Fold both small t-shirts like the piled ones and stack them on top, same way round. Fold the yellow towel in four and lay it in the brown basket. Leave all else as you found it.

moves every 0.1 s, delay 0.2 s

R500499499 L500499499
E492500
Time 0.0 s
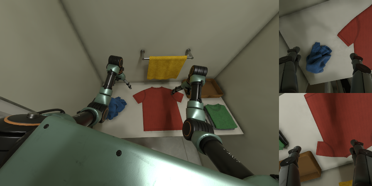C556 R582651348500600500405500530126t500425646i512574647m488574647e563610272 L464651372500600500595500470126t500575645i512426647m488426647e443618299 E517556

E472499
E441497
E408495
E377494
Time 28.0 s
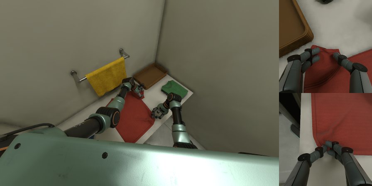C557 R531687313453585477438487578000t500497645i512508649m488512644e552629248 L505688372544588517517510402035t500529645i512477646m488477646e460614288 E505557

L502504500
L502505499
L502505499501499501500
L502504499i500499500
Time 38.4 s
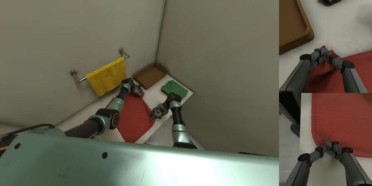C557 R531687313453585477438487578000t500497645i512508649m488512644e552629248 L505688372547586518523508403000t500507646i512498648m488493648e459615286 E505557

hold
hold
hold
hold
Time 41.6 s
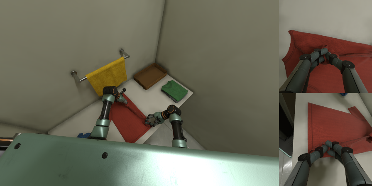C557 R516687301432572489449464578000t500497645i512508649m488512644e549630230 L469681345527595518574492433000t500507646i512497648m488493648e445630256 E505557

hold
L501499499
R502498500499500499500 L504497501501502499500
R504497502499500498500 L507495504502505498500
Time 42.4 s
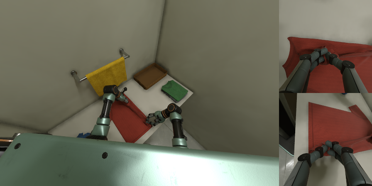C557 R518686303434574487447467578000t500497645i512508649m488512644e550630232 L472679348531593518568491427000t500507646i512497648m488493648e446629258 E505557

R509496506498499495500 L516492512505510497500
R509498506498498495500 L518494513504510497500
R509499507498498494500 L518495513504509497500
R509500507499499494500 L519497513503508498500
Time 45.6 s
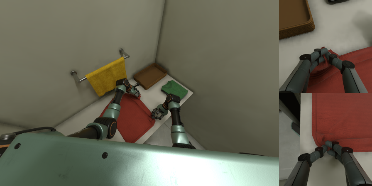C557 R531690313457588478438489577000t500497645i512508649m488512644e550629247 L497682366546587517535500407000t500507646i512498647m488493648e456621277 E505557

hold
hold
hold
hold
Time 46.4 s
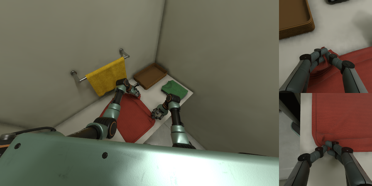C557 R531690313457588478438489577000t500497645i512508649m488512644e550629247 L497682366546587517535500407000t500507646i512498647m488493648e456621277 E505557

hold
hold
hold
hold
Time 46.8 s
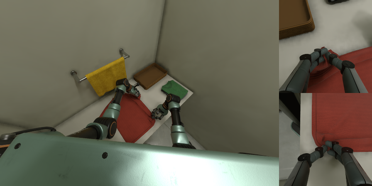C557 R531690313457588478438489577000t500497645i512508649m488512644e550629247 L497682366546587517535500407000t500507646i512498647m488493648e456621277 E505557

hold
R502500500500500499500 L503501502501502500500
R503501501501500498500 L506503505503504501500
R505502502501500496500 L509505507504506501500
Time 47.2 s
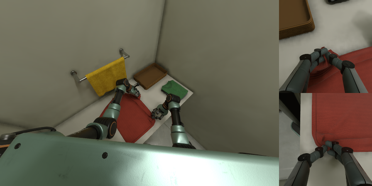C557 R531690313457588478438489577000t500497645i512508649m488512644e550629247 L497682366546587517535500406000t500507646i512498647m488493648e456621277 E505557

R506502503502499496500 L511507508505507502500
R507502504502499496500 L512508510505507502500
R507502504502500495500 L513509510504507502500
R507502503502500495500 L513509511502506501500
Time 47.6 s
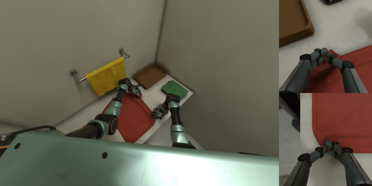C557 R534691314462590479436491577000t500497645i512508649m488512644e550629247 L501685369546587518527506404000t500507646i512498647m488493647e458619281 E505557

R506501503501500496500 L513508511501504500500
R505501502501500497500 L510506509501503500500t500482491i500514493m500515493
R504501502 L507503505t500483491m500514493
R502500500 Lt500484492m500514494
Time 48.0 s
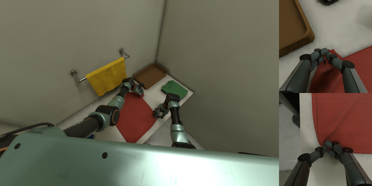C557 R537692316467593481436493577000t500497645i512508649m488512644e550629248 L506689374547587517520508402000t500507646i512498647m488493647e460612290 E505557

L501499499
hold
hold
L499499499500501500500
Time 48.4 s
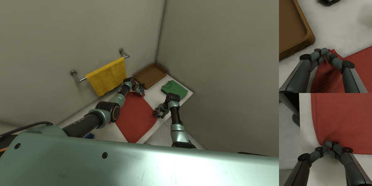C557 R537692316468593481436493576000t500497645i512508649m488512644e550629248 L508690375547587517519509402000t500507646i512498647m488493647e460609293 E505557

hold
hold
L500498499
hold
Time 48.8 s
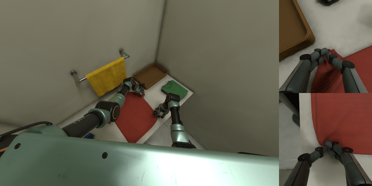C557 R537692316468593481436494576000t500497645i512508649m488512644e550629248 L508690375547587516518509402000t500507646i512498647m488494647e460609294 E505557

hold
hold
hold
hold
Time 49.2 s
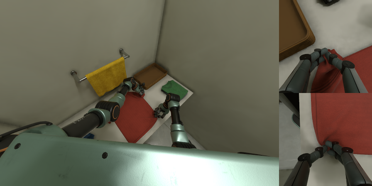C557 R537692316468593481436493576000t500497645i512508649m488512644e550629248 L508690375547587516518509402000t500507646i512498647m488494647e460609294 E505557

hold
hold
hold
hold
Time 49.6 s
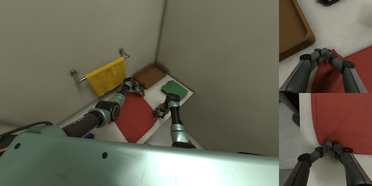C557 R537692316468593481436494576000t500497645i512508649m488512644e550629248 L508690375547587516518509402000t500507646i512498647m488494647e460609294 E505557

hold
hold
hold
hold
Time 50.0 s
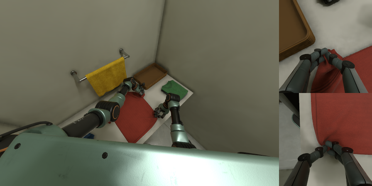C557 R537692316468593481436493576000t500497645i512508649m488512644e550629248 L508690375547587516518509402000t500507646i512498647m488494647e460609294 E505557

hold
hold
hold
hold
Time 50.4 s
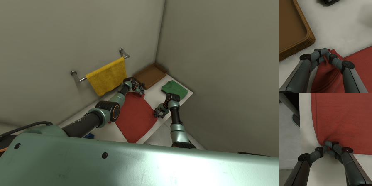C557 R537692316468593481436493576000t500497645i512508649m488512644e550629248 L508690375547587516518509402000t500507646i512498647m488494647e460609294 E505557

hold
hold
hold
hold
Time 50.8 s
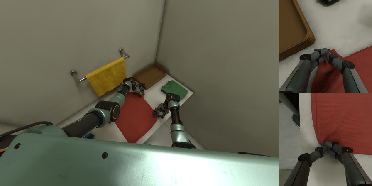C557 R537692316468593481436494576000t500497645i512508649m488512644e550629248 L508690375547587516518509402000t500507646i512498647m488494647e460609294 E505557

hold
hold
hold
hold
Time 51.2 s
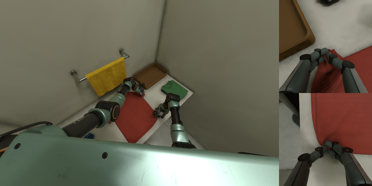C557 R537692316468593481436494576000t500497645i512508649m488512644e550629248 L508690375547587516518509402000t500507646i512498647m488494647e460609294 E505557

hold
hold
hold
hold
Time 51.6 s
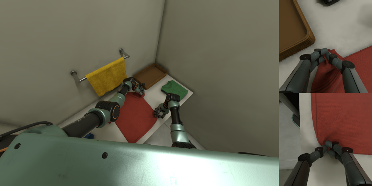C557 R537692316468593481436494576000t500497645i512508649m488512644e550629248 L508690375547587516518509402000t500507646i512498647m488494647e460609294 E505557

hold
hold
hold
hold
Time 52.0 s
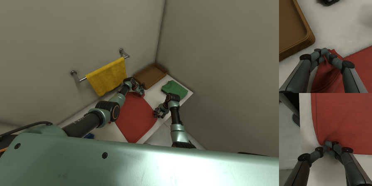C557 R537692316468593481436493576000t500497645i512508649m488512644e550629248 L508690375547587516518509402000t500507646i512498647m488494647e460609294 E505557

hold
hold
hold
hold
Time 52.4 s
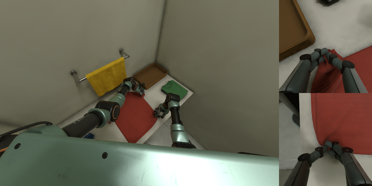C557 R537692316468593481436494576000t500497645i512508649m488512644e550629248 L508690375547587516518509402000t500507646i512498647m488494647e460609294 E505557

hold
hold
hold
hold
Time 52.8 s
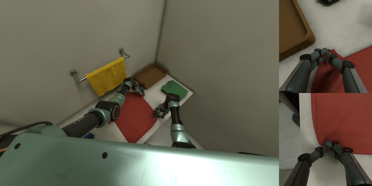C557 R537692316468593481436493576000t500497645i512508649m488512644e550629248 L508690375547587516518509402000t500507646i512498647m488494647e460609294 E505557

hold
hold
hold
hold
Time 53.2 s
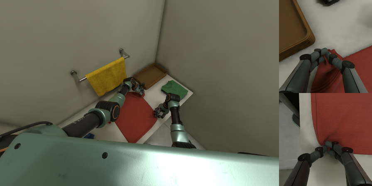C557 R537692316468593481436493576000t500497645i512508649m488512644e550629248 L508690375547587516518509402000t500507646i512498647m488494647e460609294 E505557

R499498498 L496496496499498500500
R498497497499500501500 L492493494498496499500
R496495496499500503500 L488490491498494499500
R495495496499500503500 L486488489497493499500
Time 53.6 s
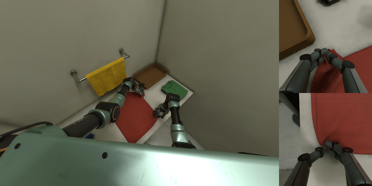C557 R537692316468593481436494576000t500497645i512508649m488512644e550629248 L507689374547587516520508402000t500507646i512498647m488494647e460610293 E505557

R495495495499500503500 L484488488496492499500t500482491m500515493
R494496495498500503500 L483489488495492499500t500479489i500517491m500517492
R494496495499500503500 L483490488495492500500t500482491i500514493m500515493
R494497495 L484491488495492501500t500483491m500514493
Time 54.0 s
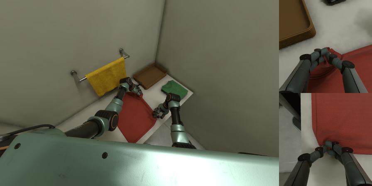C557 R535690315464591480436492577000t500497645i512508649m488512644e550629247 L501685370546587517530503405000t500507646i512498647m488494647e458616285 E505557

R494497494500500502500 L483492487495492501500t500484492i500513494m500514494
R495497495 L483493487495492501500
R495498495500500502500 L483495487495491502500
R495499495 L484498488495491502500
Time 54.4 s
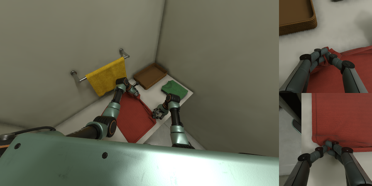C557 R533689313461590479437491577000t500497645i512508649m488512644e549629246 L494682366543589516541497409000t500507646i512498648m488493647e456621279 E505557

R495500495500501501500 L484500488495491503500
R496500496500501501500 L485501489495491503500
R496500496500500502500 L487503489495491503500
R496500496 L488504491495491503500
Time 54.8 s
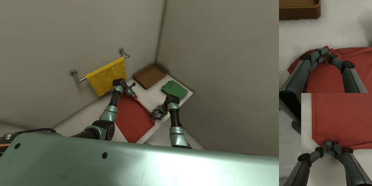C557 R531689311460589479437490577000t500497645i512508649m488512644e548629244 L487681361538591515553492415000t500507646i512498648m488493648e454623274 E505557

R496501496500500501500 L488505491495491504500
R496501496500500501500 L488506490495490504500
R496502496500500502500 L488507489496490505500
R496502495 L487508489496491505500
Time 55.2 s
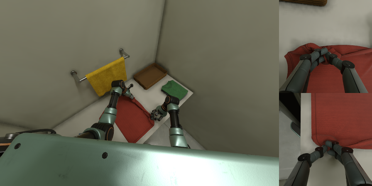C557 R529690310458588479437488577000t500497645i512508649m488512644e548629243 L482684357532594513564489424000t500507646i512498648m488493648e452625271 E505557

R496503495499500501500 L487509489496491505500
R495503495499500501500 L487510489496492505500
R495502496 L490508490497494505500
R497502496499500501500 L492506493498495504500
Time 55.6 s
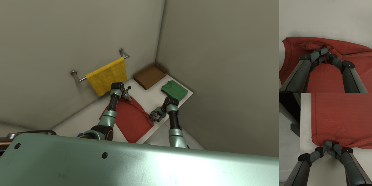C557 R527691309456587478437488577000t500497645i512508649m488512644e547629242 L476687353524597511574490434000t500507646i512497648m488493648e452626268 E505557

L496503496
hold
R500499499
hold
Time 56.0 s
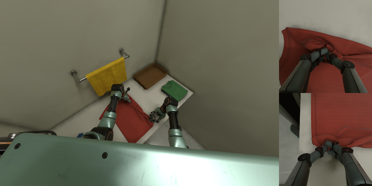C557 R526692308455586477438488577000t500497645i512508649m488512644e547629242 L473690351519598510578491438000t500507646i512497648m488493648e452626266 E505557

hold
R501498500 L502496501501502499500
R502498501501500499500 L506493504502505498500
R503497502 L509491507504507496500
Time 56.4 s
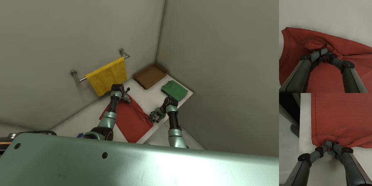C557 R526692308455586477438488577000t500497645i512508649m488512644e547629242 L473690351519598510578491438000t500507646i512497648m488493648e452626266 E505557

R503496502501500499500 L511489508505509495500
R504495503500501498500 L512488509505509495500
R504495503500501498500 L512487510505510495500
R503495503501500499500 L513488510505510495500
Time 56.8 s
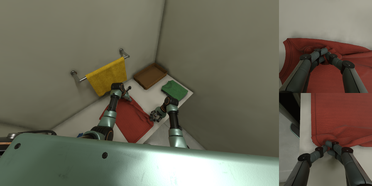C557 R527690309456587478437488577000t500497645i512508649m488512644e547629242 L477686354526596513570491430000t500507646i512497648m488493648e452626267 E505557

R504496503501500499500 L512488510505510495500
R505497503501500498500 L514490510506510495500
R505497504501500497500 L514492511506510496500
R505498504 L516494513505509496500
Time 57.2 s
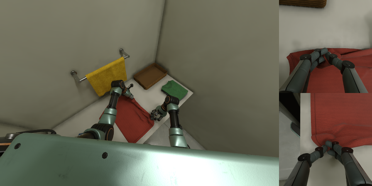C557 R529689310458588479438489578000t500497645i512508649m488512644e547629243 L483682359534593515559491420000t500507646i512498648m488493648e452625270 E505557

R505499504501500498500 L516496513505509496500
R506501505501500497500 L517500514505510497500i500513493
R507501506502500496500 L518503515506510497500
R507502506502500496500 L518505516506508497500
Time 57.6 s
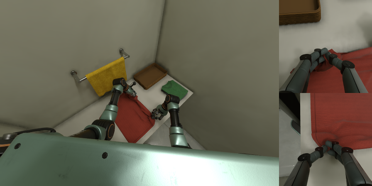C557 R531689312461590480437490577000t500497645i512508649m488512644e548629244 L490680364542589517547495412000t500507646i512498648m488493648e454623275 E505557

R506503505502500496500 L517507516506508497500
R506503504503500495500 L516508515506507497500t500482491i500514493m500515493
R506503504503500495500 L516509516506506497500t500479488i500517491m500517491
R506504504504501494500 L516510516506505497500t500476486i500519489m500519490
